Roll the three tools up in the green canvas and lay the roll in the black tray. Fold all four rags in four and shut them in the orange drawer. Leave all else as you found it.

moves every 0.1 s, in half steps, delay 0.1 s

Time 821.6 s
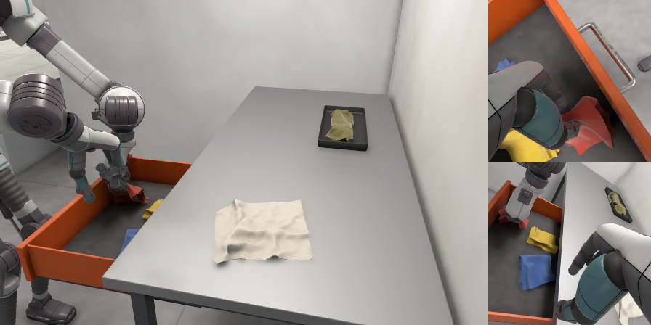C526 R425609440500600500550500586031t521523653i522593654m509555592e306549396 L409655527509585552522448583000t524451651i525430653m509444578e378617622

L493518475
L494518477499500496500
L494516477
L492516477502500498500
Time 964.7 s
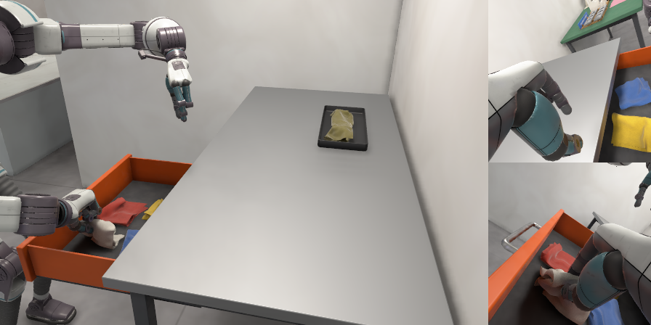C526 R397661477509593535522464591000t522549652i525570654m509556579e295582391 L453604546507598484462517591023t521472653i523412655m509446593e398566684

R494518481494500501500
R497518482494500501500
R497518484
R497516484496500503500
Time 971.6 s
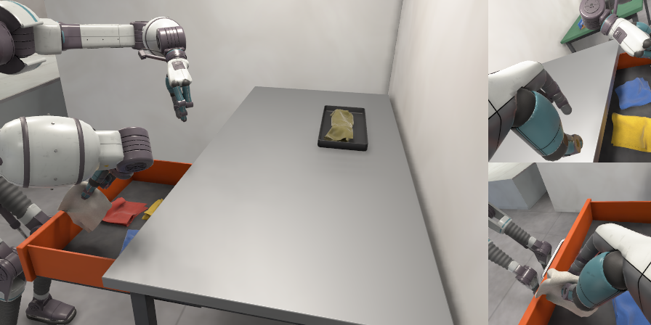C526 R400634478431572491507519598000t522549652i525569654m509556579e343569406 L453604546507598484462517591023t521472653i523412655m509446593e398566684

hold
hold
hold
hold
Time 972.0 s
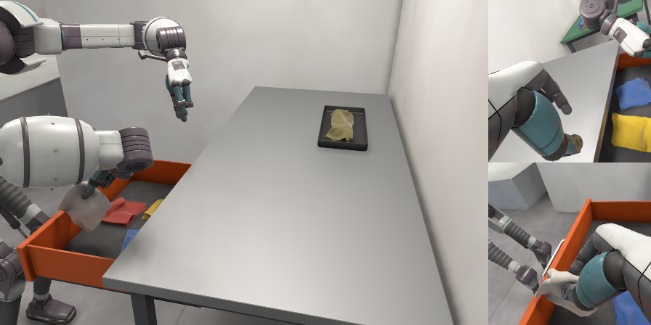C526 R400634478431572491507519598000t522549652i525569654m509556579e343569406 L453604546507598484462517591023t521472653i523412655m509446593e398566684

hold
hold
hold
hold
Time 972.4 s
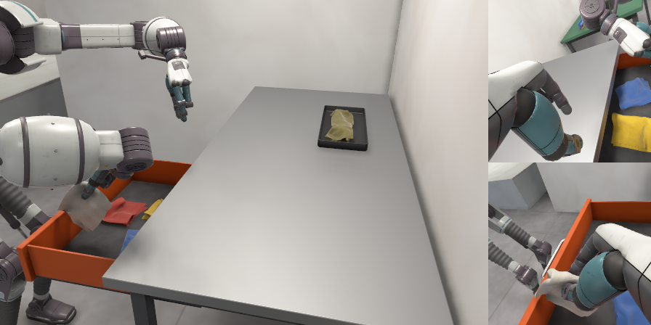C526 R400634478431572491507519598000t522549652i525569654m509556579e343569406 L453604546507598484462517591023t521472653i523412655m509446593e398566684

hold
hold
hold
hold
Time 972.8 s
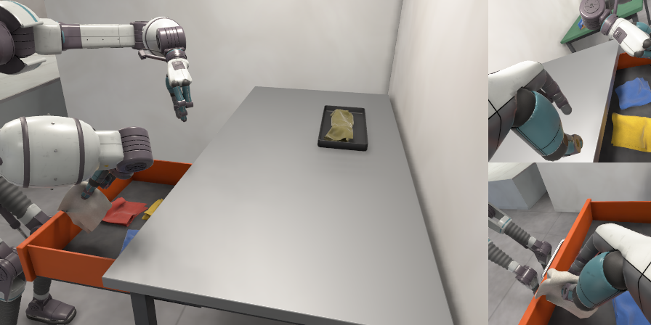C526 R400634478431572491507519598000t522549652i525569654m509556579e343569406 L453604546507598484462517591023t521472653i523412655m509446593e398566684

hold
hold
hold
hold
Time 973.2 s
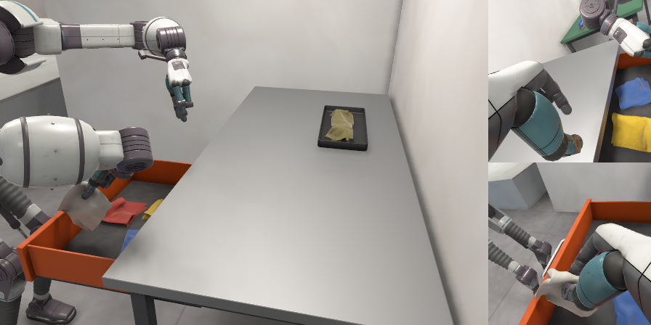C526 R400634478431572491507519598000t522549652i525569654m509556579e343569406 L453604546507598484462517591023t521472653i523412655m509446593e398566684

hold
hold
hold
hold
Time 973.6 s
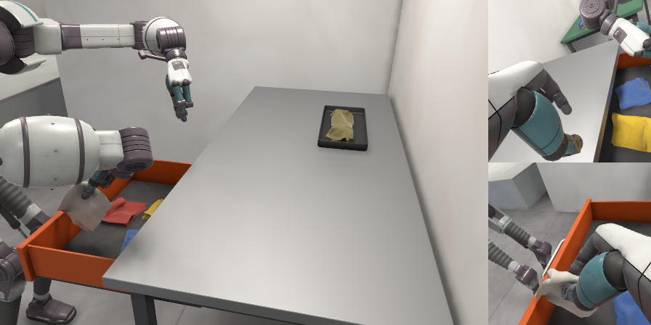C526 R400634478431572491507519598000t522549652i525569654m509556579e343569406 L453604546507598484462517591023t521472653i523412655m509446593e398566684

hold
hold
hold
hold
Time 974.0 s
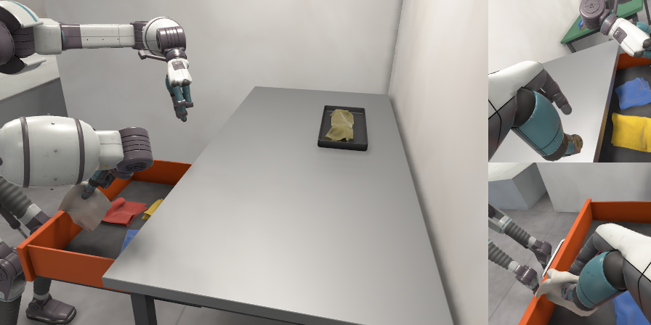C526 R400634478431572491507519598000t522549652i525569654m509556579e343569406 L453604546507598484462517591023t521472653i523412655m509446593e398566684

R501500506502504491500
R502498512507506482500
R503498514508508476500
R503498516508508476500
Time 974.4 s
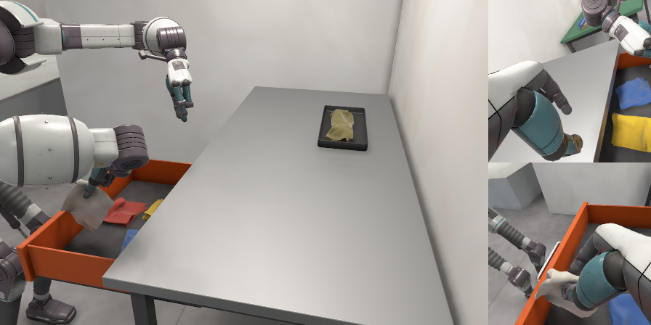C526 R401634480437578495510515598000t522549652i525569654m509556579e340570405 L453604546507598484462517591023t521472653i523412655m509446593e398566684

R503500516508508476500
R501502516508506476500
R501500514508508476500
R501500514510508476500
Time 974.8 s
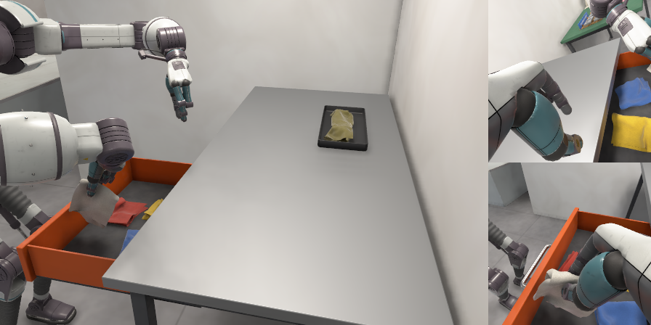C526 R402635484451587502517508598000t522549652i525569654m509556579e334570401 L453604546507598484462518591023t521472653i523412655m509446593e398566684

R503502514510508476500e462498483
R501502514508508476500
R501502514508508476500
R499504514508506478500
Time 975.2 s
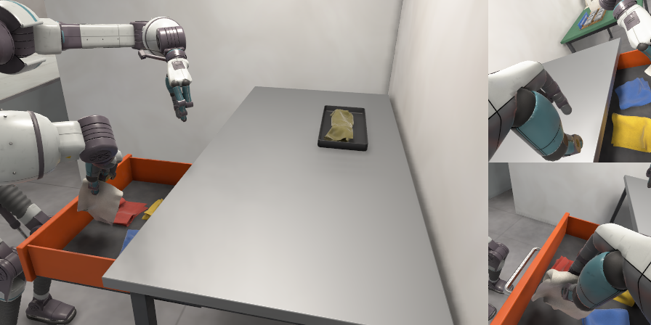C526 R403635487467594509523499597000t522549652i525569654m509556579e326570398 L453604546507598484462518591023t521472653i523412655m509446593e398566684

R501506514510506478500
R501506516512504477500
R501510516512502479500
R501512516512502479500
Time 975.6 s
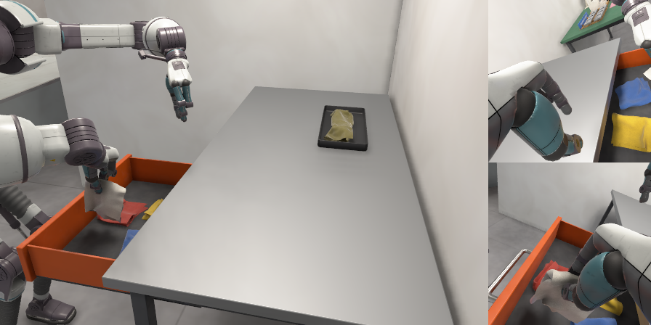C526 R404637491482597517525488596000t522549652i525569654m509556579e319572395 L453604546507598484462518591023t521472653i523412655m509446593e398566684

R501516516512504479500
R501516514514504479500
R501518514514502479500
R500518510512502479500
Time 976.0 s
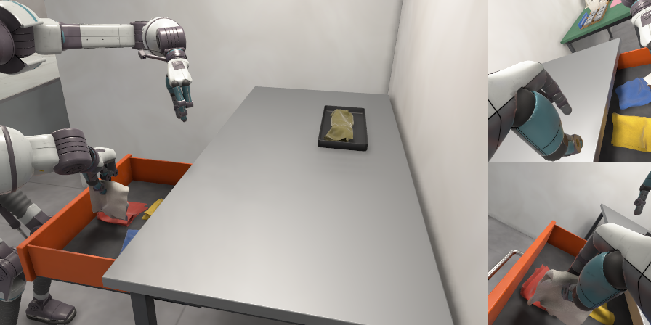C526 R405640494497597526524476594000t522549652i525570654m509556579e313576394 L453604546507598484462518591023t521472653i523412655m509446593e398566684

R499518508512502479500
R497518505511502480500e468514494
R498516498510502486500e477510496
R497516492
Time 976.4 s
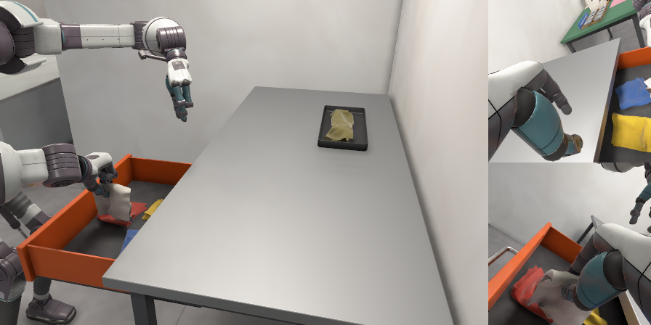C526 R405644496510594533521466591000t522549652i525570654m509556579e307580393 L453604546507598484462517591023t521472653i523412655m509446593e398566684

R497514486504500497500
R495516483504500499500
R494516479504500499500
R494518479504500499500
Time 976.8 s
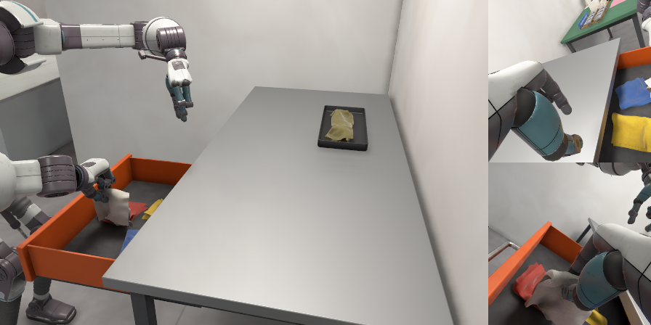C526 R404647493512593536520462590000t522549652i525570654m509556579e304581392 L453604546507598484462518591023t521472653i523412655m509446593e398566684

R494516481502500502500
R496516480
R496516480501500504500
R496516480501500504500
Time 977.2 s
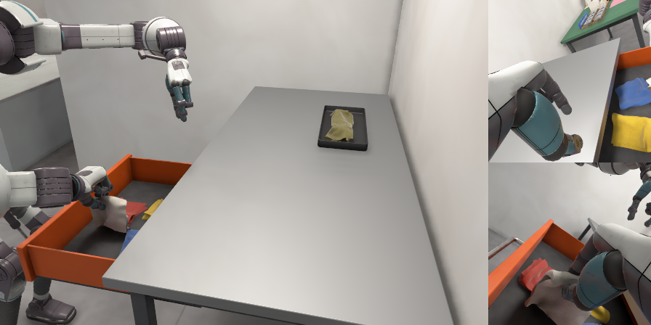C526 R403650489511592537521461590000t522549652i525570654m509556579e301583392 L453604546507598484462518591023t521472653i523412655m509446593e398566684

R496516480501500504500
R496516478
R494518479498500502500
R494518479
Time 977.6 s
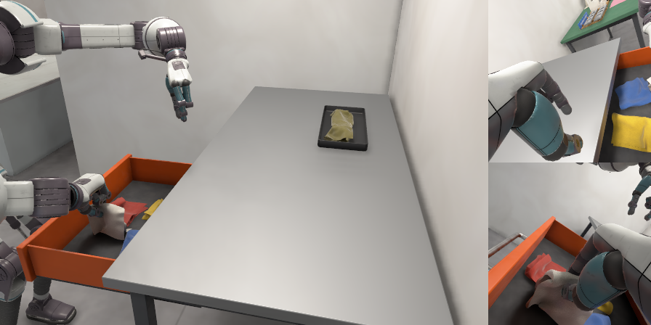C526 R402653485509592538522461589000t522549652i525570654m509556579e299584392 L453604546507598484462517591023t521472653i523412655m509446593e398566684

R496518476496500501500e493494497
R496518476496500501500e495492497
R494520477496500501500
R494520479496500501500
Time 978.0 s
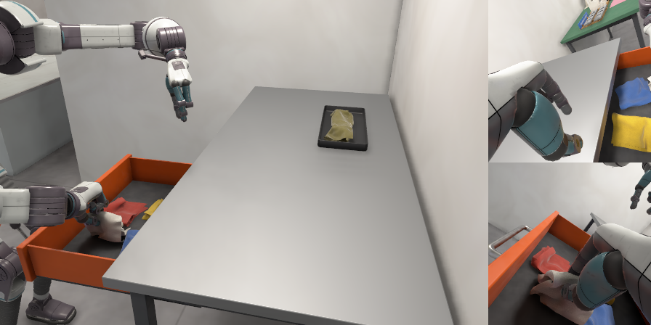C526 R401657480509593536522463590000t522549652i525570654m509556579e298583392 L453604546507598484462517591023t521472653i523412655m509446593e398567684

R494518479496500501500
R496518478496500501500
R496518478494500503500
R496518480494500503500
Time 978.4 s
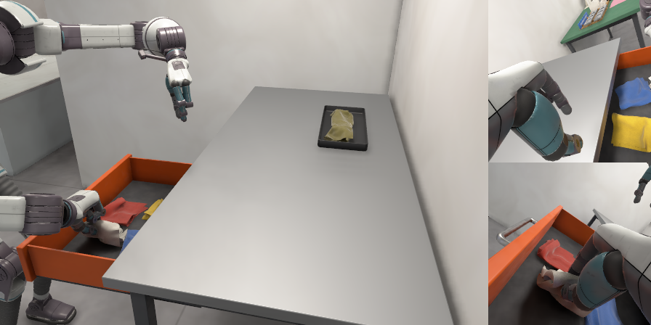C526 R400661475508594533522466591000t522549652i525570654m509556579e297583391 L453604546507598484462518591023t521472653i523412655m509446593e399567684

R495518483494500501500
R495518483494500501500
R495518483
R497518484496500501500
